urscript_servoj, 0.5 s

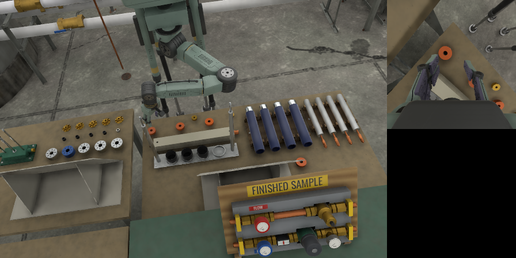R joints -46 83 87 136 -97 -87 45, 493 -167 800, -17 -17 -97, -70 71 0, 56. Torso joints 619. Base. Camera 1528 111 2007, -61 -5 -79, 10 99 -13
servoj([-0.7979, 1.4479, 1.5172, 2.3758, -1.6974, -1.5267, 0.7835])
rq_move(136)
set_torso([0.619])
set_base([0.000, 0.000, 0.0000])

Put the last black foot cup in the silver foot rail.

servoj([-0.7996, 1.4477, 1.5167, 2.3767, -1.6976, -1.5265, 0.7843])
set_base([-0.005, 0.063, 0.0000])
